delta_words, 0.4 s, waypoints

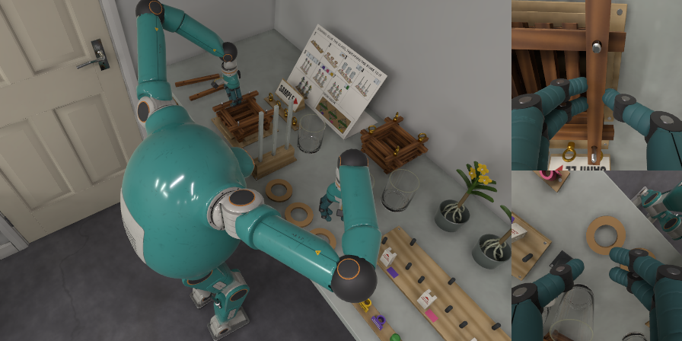R 245 972 619, 0 100 -1, -97 0 23, 25, tips 0 -22 146, 12 21 147, -12 20 146. L -85 1077 1245, 4 100 3, -51 -1 86, 12, tips 0 14 144, 12 -15 146, -12 -15 146. Base. Camera 1178, 1 78 63, 100 -1 0

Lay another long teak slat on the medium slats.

R right 1 away 1 tipright 1 close 1t500501500i500500500m500500500 L down 7 tipaway 0 close 11t500476488i500520491m500519492 B500500500
